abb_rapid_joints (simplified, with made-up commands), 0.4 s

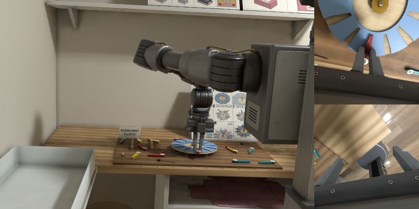R joints 134 43 -118 132 -71 25 -154, 403 -284 258, 0 0 -100, -50 -87 0, 110. L joints 96 39 -114 123 -70 -7 -8, 425 261 49, 0 0 -100, 1 -100 0, 12. Torso joints 711. Camera -963 526 488, 98 -6 -19, -6 -100 5
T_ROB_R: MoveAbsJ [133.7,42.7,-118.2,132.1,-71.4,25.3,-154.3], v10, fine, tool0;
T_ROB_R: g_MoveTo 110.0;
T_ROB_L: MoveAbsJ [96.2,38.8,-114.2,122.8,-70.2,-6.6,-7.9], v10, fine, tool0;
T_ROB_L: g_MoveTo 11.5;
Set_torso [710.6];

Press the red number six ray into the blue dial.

T_ROB_L: MoveAbsJ [95.8,38.7,-114.3,122.6,-70.0,-7.0,-8.0], v10, fine, tool0;
T_ROB_L: g_MoveTo 22.5;
